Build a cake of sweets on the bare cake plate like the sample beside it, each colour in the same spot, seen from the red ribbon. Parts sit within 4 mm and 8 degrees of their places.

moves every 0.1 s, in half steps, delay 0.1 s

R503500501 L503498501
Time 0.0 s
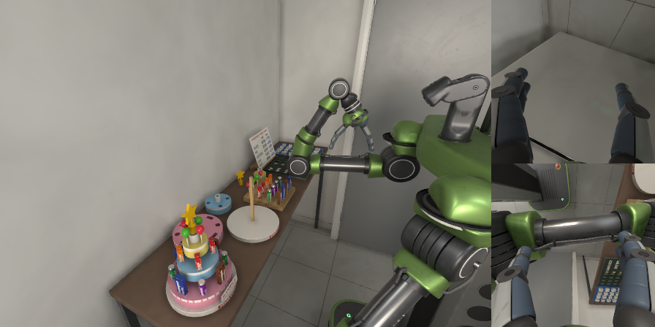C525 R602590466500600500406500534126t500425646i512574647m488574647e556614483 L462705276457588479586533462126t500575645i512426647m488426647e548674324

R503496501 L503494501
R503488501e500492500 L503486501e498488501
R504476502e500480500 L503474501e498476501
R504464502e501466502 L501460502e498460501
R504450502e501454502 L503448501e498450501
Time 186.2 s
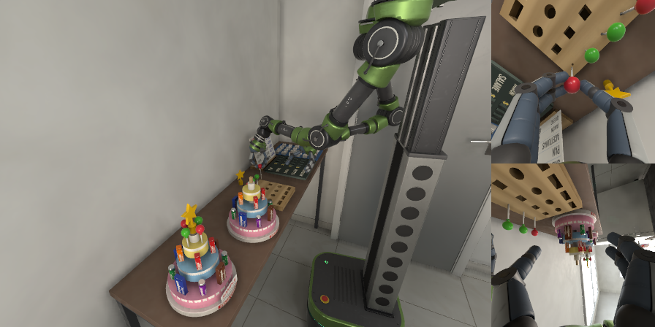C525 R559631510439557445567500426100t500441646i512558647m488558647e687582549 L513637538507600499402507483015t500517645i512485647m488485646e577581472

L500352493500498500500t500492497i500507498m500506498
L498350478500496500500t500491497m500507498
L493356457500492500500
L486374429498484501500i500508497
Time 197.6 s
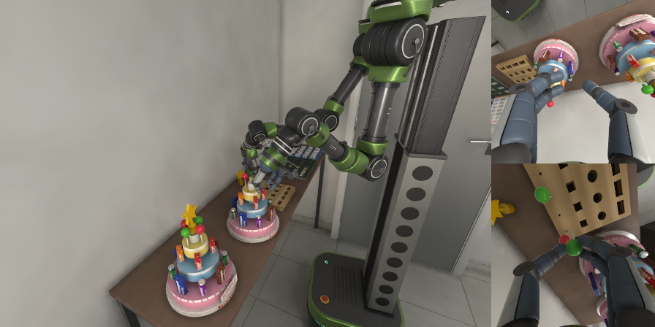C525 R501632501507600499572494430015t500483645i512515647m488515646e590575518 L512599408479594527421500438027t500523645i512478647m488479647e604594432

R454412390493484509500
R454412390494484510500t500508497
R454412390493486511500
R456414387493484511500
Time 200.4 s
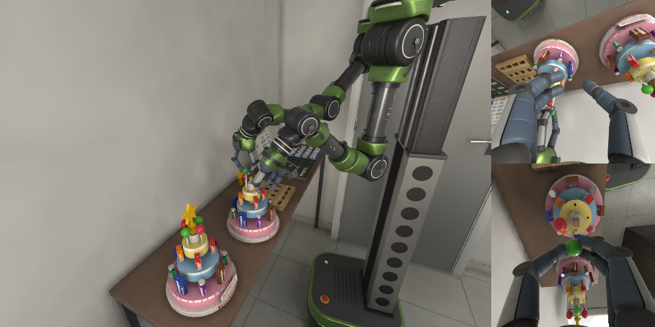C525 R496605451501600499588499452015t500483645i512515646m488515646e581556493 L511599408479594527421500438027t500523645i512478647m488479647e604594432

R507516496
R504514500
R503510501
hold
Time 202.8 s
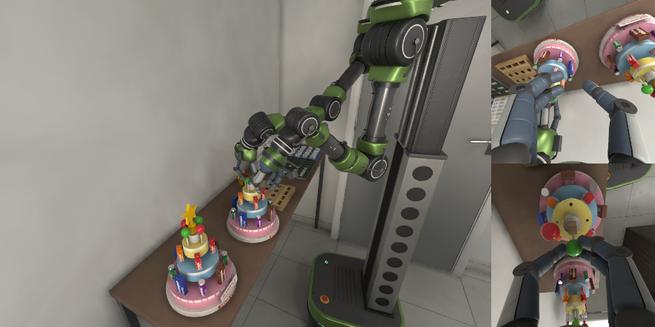C525 R497614450501600499588498452015t500483645i512515646m488515646e582556493 L511599408479594527421500438027t500523645i512478647m488479647e604594432

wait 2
R504496502t500504499i500496499m500497499
Rt500501500i500499500m500499500
R504494502t500498500i500502500m500502500
R504492502t500497500i500503500m500503500
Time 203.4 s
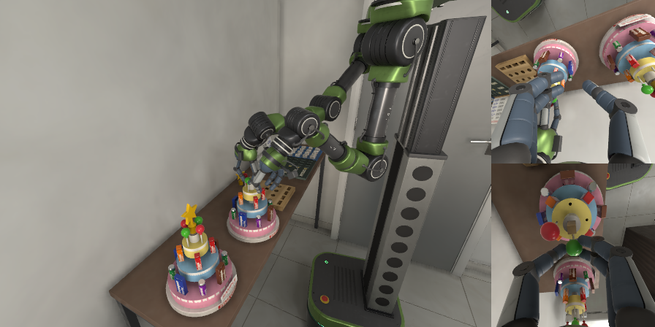C525 R497614450501600499588498452016t500482645i512516647m488515646e582556493 L511599408479594527421500438027t500523645i512478647m488479647e604594432

R503478501t500496500i500504500m500504500
R504464502t500496500i500504500m500504500
R502452503i500504500m500505500
R503450510499502503500i500503500
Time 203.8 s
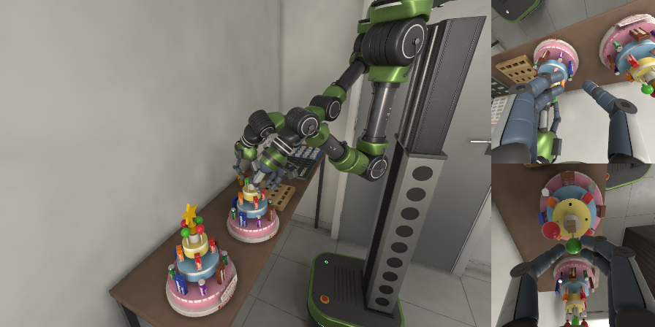C525 R497611450501600499588498452025t500478645i512520647m488519646e582556493 L511599408479594527421500438027t500523645i512478647m488479647e604594432

R504460530499508503500t500499500
R506478553498516504500
R511500584495526508500i500501500
R515520607493534511500
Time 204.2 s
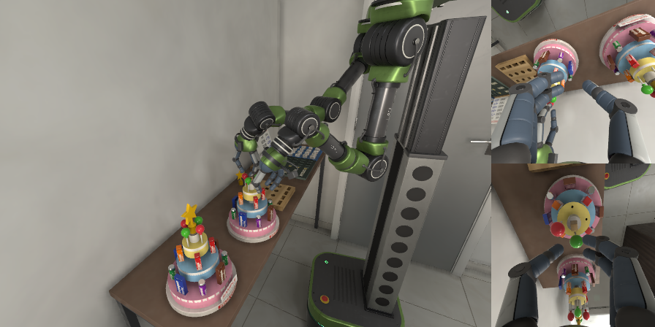C525 R497606456499600498584500446029t500477645i512522647m488522646e583561497 L511599408479594527421500438027t500523645i512478647m488479647e604594432

R519540622489540513500t500499500
R517554623486542515500
R511566617485544518500
R504574609485544518500
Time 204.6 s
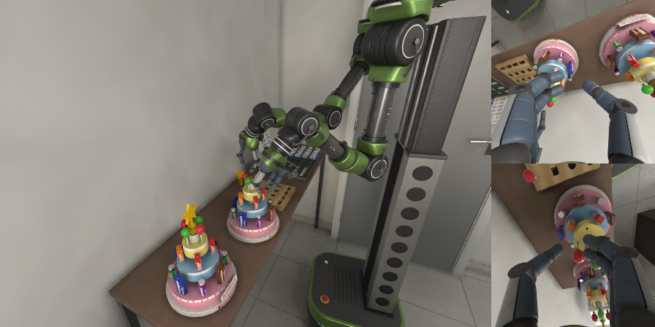C525 R498612472492599493573501431030t500476645i512523647m488522646e591573508 L511599408479594527421500438027t500523645i512478647m488479647e604594432

R499578605484544521500
R497578602483542522500
R500578602483542522500
R502576601483542522500
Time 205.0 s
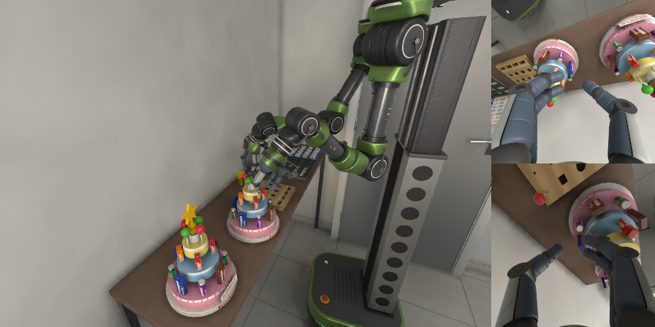C525 R498624488479597488554501416030t500476645i512523647m488522646e599580518 L511599408479594527421500438027t500523645i512478647m488479647e603594432

R502570594483538522500
R503562584484534521500
R502552566489526516500
R503546547493518511500
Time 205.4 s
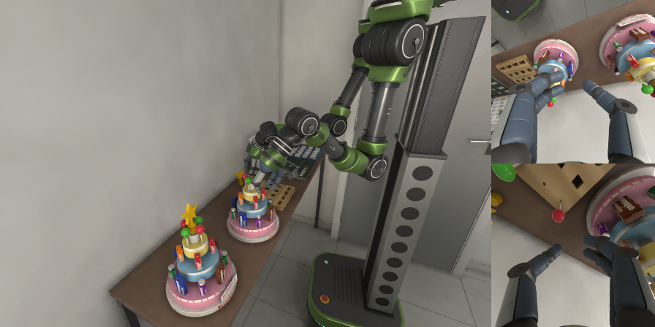C525 R497635503465593485536498407030t500476645i512523647m488522646e605585524 L511599408479594527421500438027t500523645i512478647m488479647e603594432

R503544528497512507500
R502542515498506504500
R504530507
R504516502
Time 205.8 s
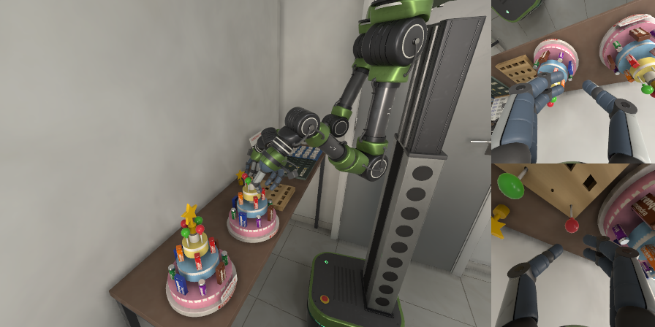C525 R497642507461591485530497405030t500476645i512523647m488522646e607586526 L511599408479594527421500438027t500523645i512478647m488479647e603594432

hold
hold
R503500501
hold
R503502501
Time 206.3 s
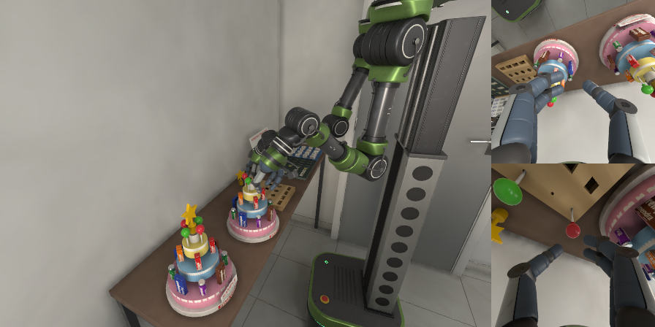C525 R497643507461591485530497405030t500476645i512523647m488522646e607586526 L511599408479594527421500438027t500523645i512478647m488479647e603594432

R503512501
R503526501
R500538500
R500540500
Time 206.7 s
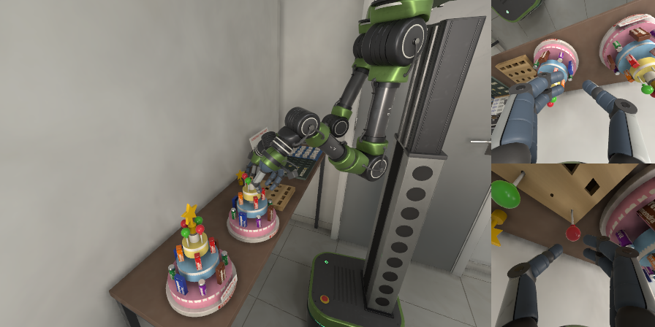C525 R497647507461591485530497405030t500476645i512523647m488522646e606586526 L511599408479594527421500438027t500523645i512478647m488479647e603594432

R502536499
R503530501
hold
hold
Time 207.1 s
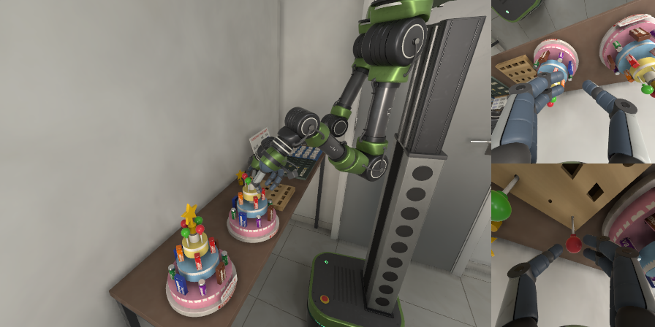C525 R497652507461591485530497405030t500476645i512523647m488522646e605585525 L511599408479594527421500438027t500523645i512478647m488479647e603594432

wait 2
Rt500503500i500496500m500496500
Rt500504500i500495500
Ri500495500m500496500
Rt500504500i500495500m500496500
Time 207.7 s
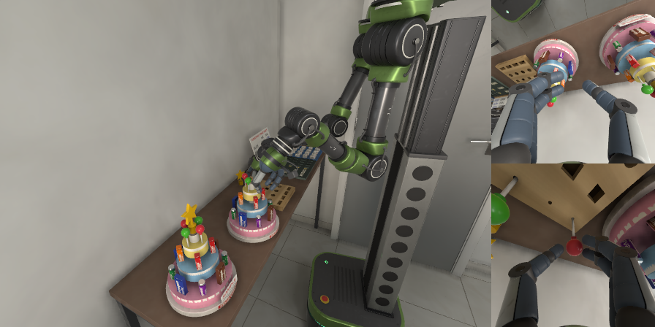C525 R497652507461591485530497405023t500479645i512519647m488519646e605585525 L511599408479594527421500438027t500523645i512478647m488479647e603594432

Rt500504500i500495500m500496500
Rt500504500i500495500m500496500
Rt500499500i500495500m500501500
Rt500502499i500498499m500498499
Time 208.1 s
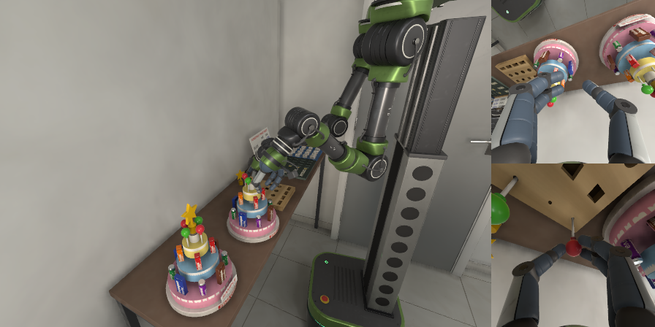C525 R497652507461591485530497405018t500481645i512515647m488517647e605585525 L511599408479594527421500438027t500523645i512478647m488479647e603594432

Rt500506498i500496498m500495498
Rt500508498
R501496502t500506498m500497499
R503480501i500495498m500496499
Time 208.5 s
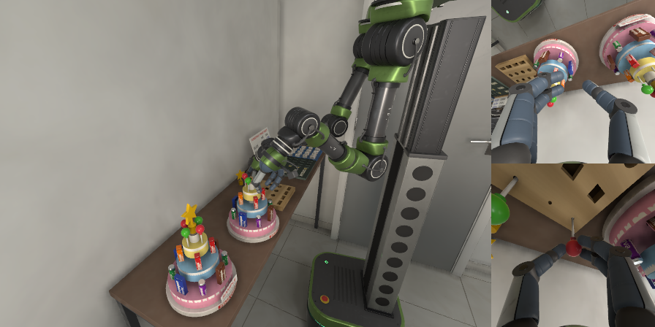C525 R497652507461591485530497405016t500482645i512515647m488516646e605585525 L511599408479594527421500438027t500523645i512478647m488479647e603594432

R503464501
R508452498m500495499
R518446494t500506498
R543442482499500503500
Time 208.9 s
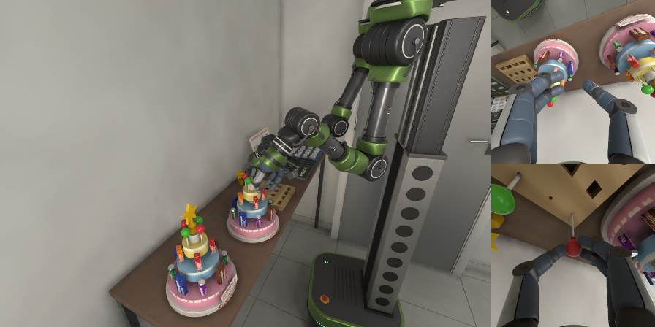C525 R498646507461591485530497405016t500482645i512515646m488516646e607586525 L511599408479594527421500438027t500523645i512478647m488479647e603594432

R568436469m500495498
R595432456500500504500
R613430447t500507498i500494498m500494498
R621430442500500504500t500508497i500493498
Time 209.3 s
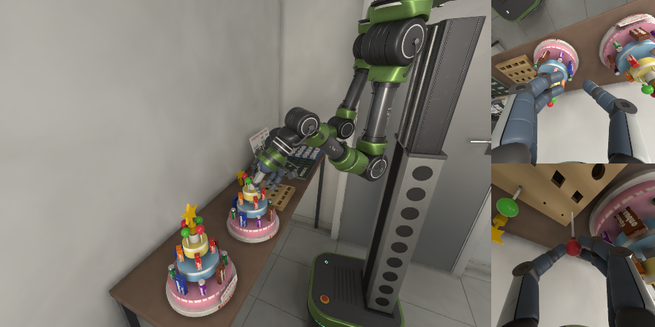C525 R510636501459590485530498405016t500482645i512515646m488516646e618590527 L511599408479594527421500438027t500523645i512478647m488479647e603594432

R622428435500500504500m500493498
R606424423500500504500
R583418409500500504500
R545414396500500504500
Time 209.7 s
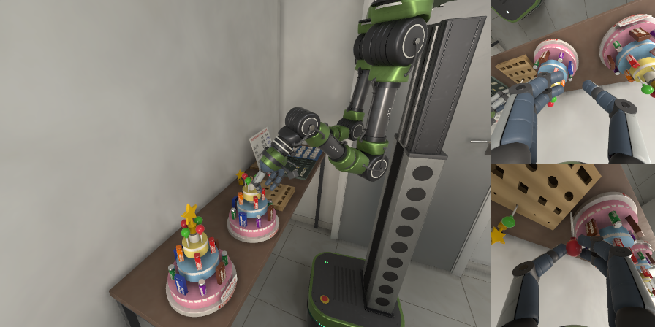C525 R526625490456589485530499405016t500483645i512515647m488516646e627592527 L512599408479594527421500438027t500523645i512478647m488479647e603594432

R507412387500500504500
R468416387500500504500
R440422387500500504500
R422428393
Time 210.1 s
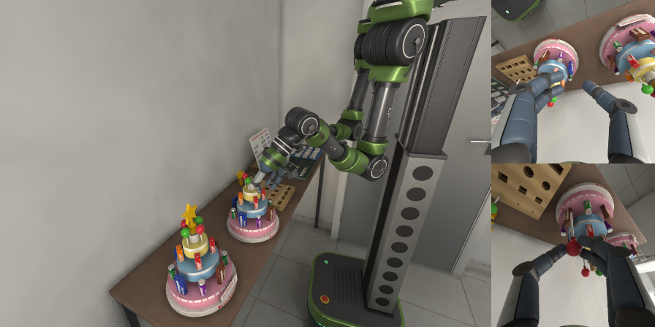C525 R523611470454588486530500405016t500483645i512515647m488516646e618588517 L511599408479594527421500438027t500523645i512478647m488479647e603594432

R415436397499500503500
R420448408499500503500
R431462422
R452484447499500503500
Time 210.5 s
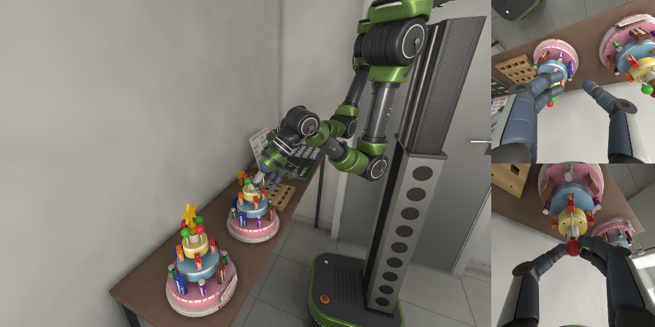C525 R511604457453587486530501405016t500483645i512515647m488516646e605579503 L511599408479594527421500438027t500523645i512478647m488479647e603594432

R473500470
R490508487499500503500
hold
hold
